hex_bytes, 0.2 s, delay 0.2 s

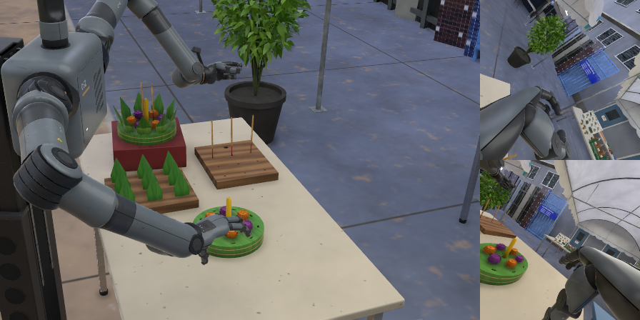R -20 866 1194, 31 87 39, 69 -49 54, 96, tips 17 -13 122, 29 106 123, 6 107 125, -18 107 121. L 29 682 1983, 100 -3 -3, -4 -23 -97, 14, tips 17 -24 107, 26 -67 108, 6 -43 74, -13 -40 66. Base. Camera 1038, 1 47 88, 100 -3 0

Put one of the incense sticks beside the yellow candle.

8008008008008008000008008008008008008008008008008008008006758706F37F1804819E928067EB7F47FC81C7F18008008008008007EF800800800
